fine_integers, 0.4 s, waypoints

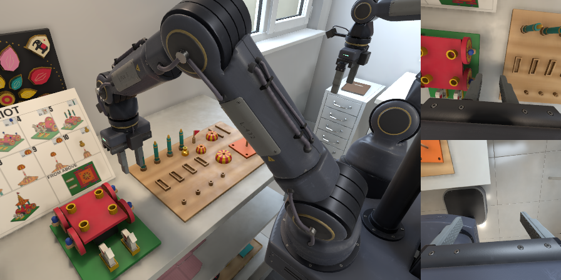R 251 -319 263, 0 0 -100, 0 -100 0, 110. L 502 331 138, -1 0 -100, 1 -100 0, 32. Base. Camera -23 580 600, 57 -59 -57, -71 -71 3
25132,-31912,26261,31413,8,73,11000,50238,33068,13781,-31398,-84,113,3218,0,0,0

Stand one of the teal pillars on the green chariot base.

25136,-31949,26247,31419,9,63,11000,60266,24720,12368,-31442,-84,14,3219,-12,1,2
